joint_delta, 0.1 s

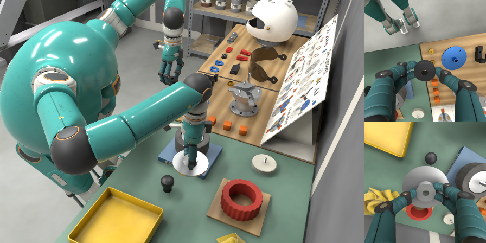R joints 110 85 -66 109 104 -96 -48, 480 -275 170, 0 1 -100, -17 98 1, 31, tips 0 -24 145, 12 23 146, -12 24 146. L joints 152 69 -103 132 -62 73 148, 352 116 177, 0 1 -100, 45 89 1, 34, tips 0 26 145, 12 -25 146, -12 -25 146. Torso joints 378. Base. Camera 529 -891 800, -10 77 -63, 99 16 4

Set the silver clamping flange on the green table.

R465542475492480541437485t500523491i500482494m500481494 L501500500499501501500486t500477491i500518494m500518494 B500500500
